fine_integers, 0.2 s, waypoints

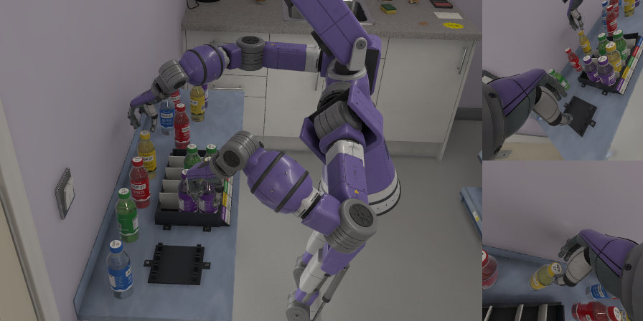R 610 52 198, 1 0 -100, 99 -15 1, 39, tips 15 20 124, 24 74 125, 6 74 125, -10 40 66. L 301 400 244, 1 0 -100, -94 35 -1, 39, tips 15 -20 125, 24 -74 126, 6 -74 125, -10 -40 66. Base. Camera 0 1376 1082, 18 -80 -58, -97 -23 3
60977,5176,19809,23732,20452,93,3912,1530,1965,12435,2382,7380,12530,649,7373,12536,-978,4030,6578,30142,39988,24388,-17940,25744,-69,3896,1456,-1987,12452,2407,-7367,12565,630,-7398,12544,-977,-4004,6574,0,0,0

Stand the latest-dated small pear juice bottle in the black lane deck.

60980,5274,19159,23721,20459,97,3970,1538,1954,12436,2384,7373,12532,646,7345,12530,-976,4029,6588,30141,39979,24391,-17938,25744,-69,3937,1462,-1993,12453,2404,-7429,12562,630,-7450,12542,-975,-4004,6566,-8,1,0
